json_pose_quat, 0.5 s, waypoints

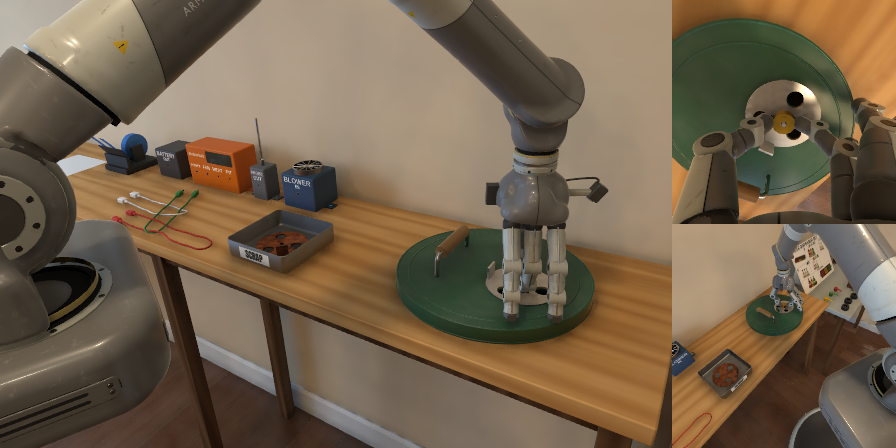R 702 -5 933, 0 0 -100, -62 -78 0, 26, tips 0 -26 175, 30 95 176, 0 23 178, -30 98 175. Camera 146 -482 1379, 39 81 -44, 88 -47 -8
{"arm": {"position": [0.702, -0.005, 0.933], "rotation": [0.001, -0.944, 0.329, 0.001], "gripper": 0.026, "thumb": [0.000, -0.026, 0.175], "index": [0.030, 0.095, 0.176], "middle": [0.000, 0.023, 0.178], "ring": [-0.030, 0.098, 0.175]}}

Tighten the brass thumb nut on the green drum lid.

{"arm": {"position": [0.703, -0.003, 0.933], "rotation": [-0.001, -0.614, 0.789, 0.001], "gripper": 0.011, "thumb": [0.000, -0.016, 0.172], "index": [0.030, 0.094, 0.177], "middle": [0.000, 0.005, 0.171], "ring": [-0.030, 0.099, 0.175]}}
